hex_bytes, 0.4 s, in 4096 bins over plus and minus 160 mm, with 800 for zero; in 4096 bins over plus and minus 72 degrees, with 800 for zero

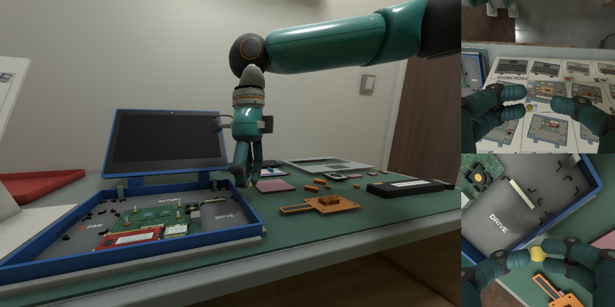R 32 116 286, 0 100 -7, 36 6 93, 11, tips 0 -16 129, 12 11 131, -12 12 131. L -400 -84 84, -1 100 0, -97 -1 -25, 24, tips 0 22 129, 12 -20 131, -12 -20 130. Base. Camera 164, 0 18 98, 100 0 0

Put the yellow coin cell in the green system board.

B8154F84C81E800688FFF800800800800800800800800800800800800800800800CE9800800800800800800800800800800800800
